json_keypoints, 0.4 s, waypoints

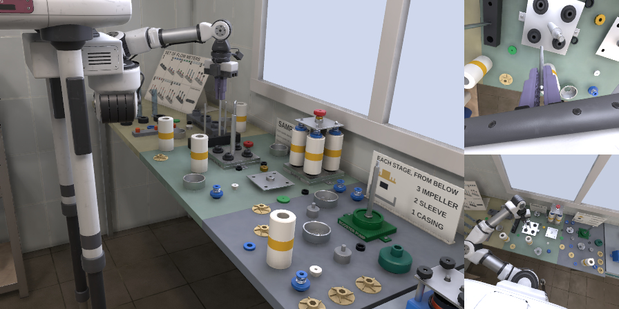R 644 159 244, 1 0 -100, 46 -89 0, 7. Base. Camera -38 -1109 588, 47 80 -36, 87 -49 4
{"arm": {"points": [642.4, 158.8, 363.9, 637.5, 171.0, 243.8, 650.0, 146.8, 243.9]}, "base": [0.0, 0.0, 0.000]}

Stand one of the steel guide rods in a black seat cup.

{"arm": {"points": [650.2, 109.0, 339.1, 644.8, 119.9, 219.0, 657.8, 97.0, 219.2]}, "base": [-0.1, 0.2, 0.000]}
